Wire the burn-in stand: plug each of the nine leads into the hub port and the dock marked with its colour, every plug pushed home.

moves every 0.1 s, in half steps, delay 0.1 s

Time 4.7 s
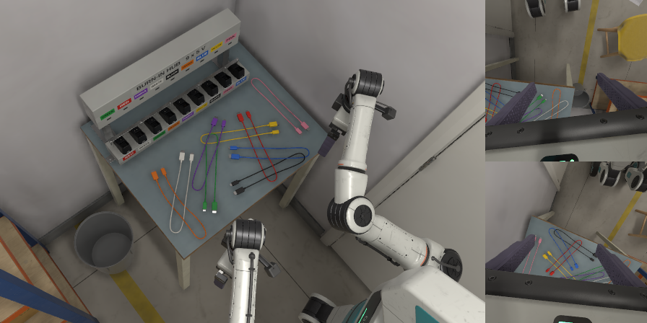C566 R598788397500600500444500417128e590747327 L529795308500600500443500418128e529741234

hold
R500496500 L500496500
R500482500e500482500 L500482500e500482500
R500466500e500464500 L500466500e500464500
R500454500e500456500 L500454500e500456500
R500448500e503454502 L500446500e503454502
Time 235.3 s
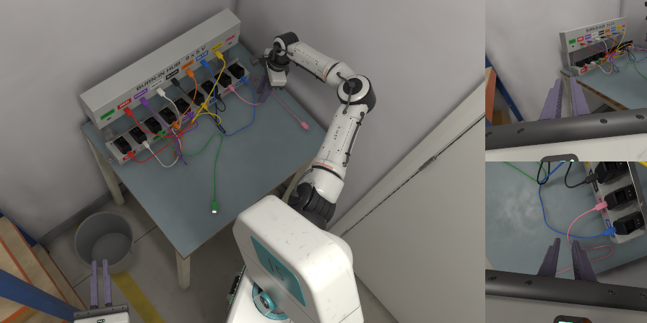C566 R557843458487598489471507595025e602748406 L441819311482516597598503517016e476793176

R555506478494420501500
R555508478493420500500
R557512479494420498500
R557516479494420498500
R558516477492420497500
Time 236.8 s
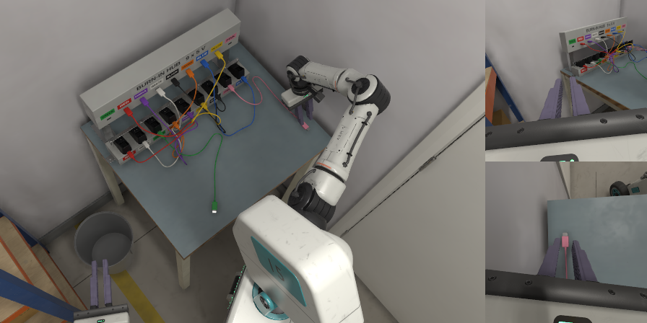C566 R594852444528595488416518448025e607741402 L441819311482516597598503517016e476793176

hold
hold
R500504500
R500510500
R504522501500502500500
R508534503
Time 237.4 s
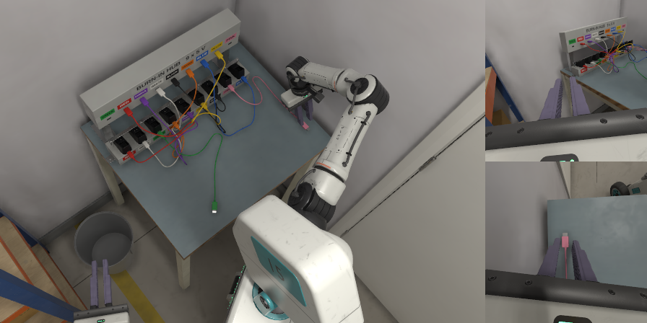C566 R594854444529595487416518448025e606743403 L441819311482516597598503517016e476793176

R507542505
R505540503
R503526502
R500514503
hold
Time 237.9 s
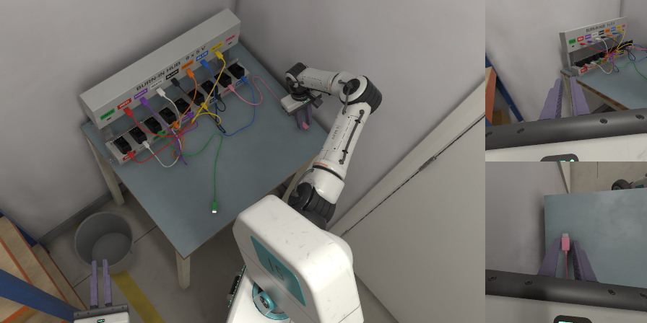C566 R596863445528595487416518449025e603748405 L441819311482517597598504517016e476793176

hold
R501502498500500500475
hold
hold
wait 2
R500502500
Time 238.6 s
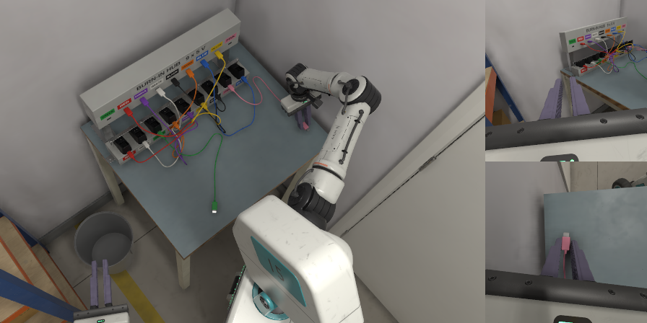C566 R596863445528595488416518449016e604748405 L441819311482516597598503517016e476793176

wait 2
R500498500
R500490500
R500476500500502500500
R496468502500506500500
R484472508499518502500
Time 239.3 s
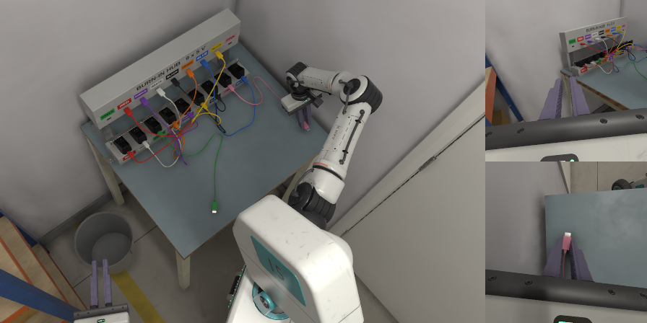C566 R596860445528595487415518450016e605745404 L441819311482516597598503517016e476793176

R472480515499534502500
R454484519498552503500
R441480522498566503500
R433468521499574504500
R431458522499576504500
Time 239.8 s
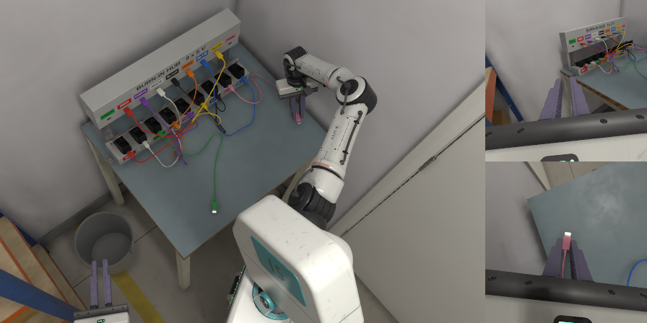C566 R585853449517595475402516492016e601752407 L441819311482517597598503517016e476793176

R431450525501576506500
R431448525501576506500
R434446527501576506500
R436448528502576504500
R441448532502578504500
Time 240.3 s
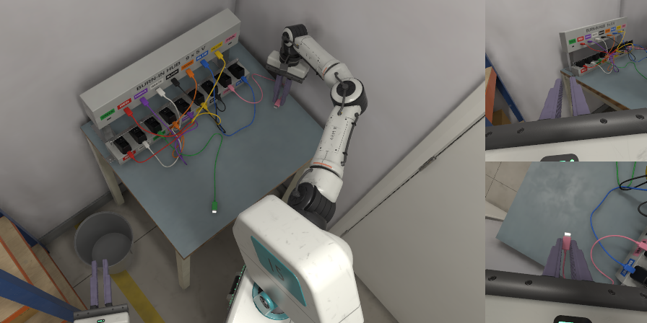C566 R566839456493596472420511560016e599754408 L441819311482517597598504517016e476793176

R445446537504578505500
R449446540505578503500e513492495
R453446542505576503500e511490495
R456450548505576503500e508492496
R461456548504578501500e500490500
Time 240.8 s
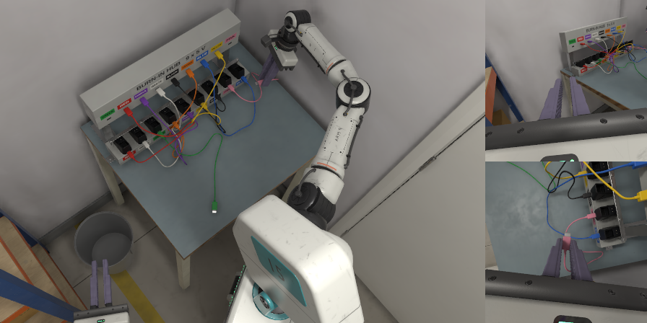C566 R552825467474596489480506598016e601752407 L441819311482516597598504517016e476793176

R460466550504578501500e498498499
R461480551506576499500e489506505
R460490553506576499500e483518507
R463498549506574499500
R463500545504566501500
